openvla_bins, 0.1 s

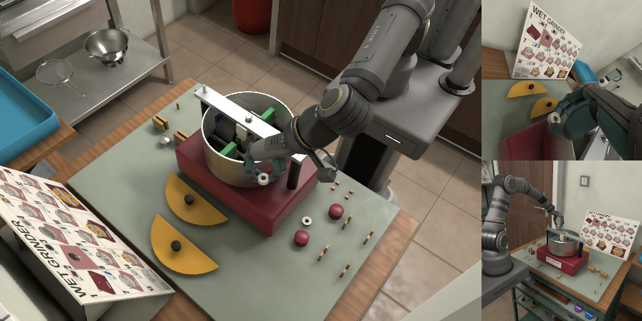R 41 29 724, -4 59 81, -98 -17 7, 14, tips 12 23 104, 20 51 105, 5 48 105. Base. Camera 828, 0 -59 -81

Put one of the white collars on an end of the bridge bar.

139 116 128 128 128 128 0 128 128 128 128 128 128 128 128 128 128 128 128
